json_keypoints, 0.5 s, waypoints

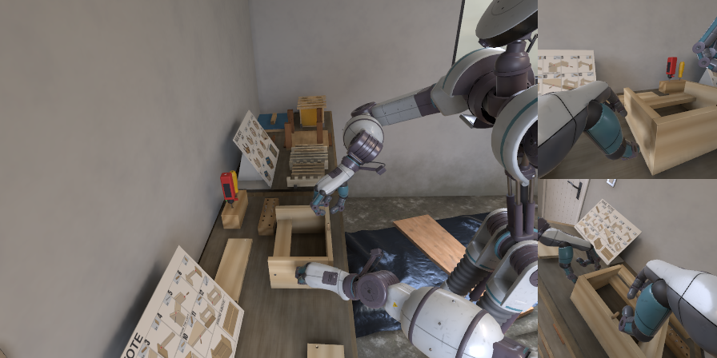R 514 -8 1020, 15 7 -99, 89 43 16, 7, tips 24 39 133, 26 78 135, 9 54 93. L 563 178 910, 26 -57 -78, -95 1 -33, 41, tips 21 -15 153, 21 -100 155, 9 -54 93. Base. Camera 536 945 1704, 14 -86 -49, -99 -11 -9
{"right": {"points": [496.4, -16.5, 1138.2, 502.0, -13.9, 1017.6, 525.9, -2.2, 1022.0], "thumb": [24.5, 38.8, 132.8], "index": [26.2, 78.0, 135.1], "middle": [8.8, 54.3, 92.9]}, "left": {"points": [531.0, 246.3, 1002.8, 533.6, 177.8, 899.6, 591.5, 177.2, 919.6], "thumb": [21.5, -15.4, 153.4], "index": [21.4, -99.8, 154.8], "middle": [8.8, -54.4, 92.9]}, "base": [0.0, 0.0, 0.000]}

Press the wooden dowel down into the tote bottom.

{"right": {"points": [498.7, -19.4, 1161.0, 503.1, -15.2, 1040.4, 524.8, -0.5, 1044.6], "thumb": [24.6, 38.8, 132.8], "index": [26.1, 77.2, 135.9], "middle": [8.8, 54.3, 93.1]}, "left": {"points": [530.6, 246.2, 1002.6, 533.9, 178.0, 899.3, 591.4, 177.5, 919.4], "thumb": [22.1, -16.0, 153.5], "index": [21.4, -100.0, 154.9], "middle": [8.8, -54.4, 93.3]}, "base": [0.1, 0.0, 0.000]}
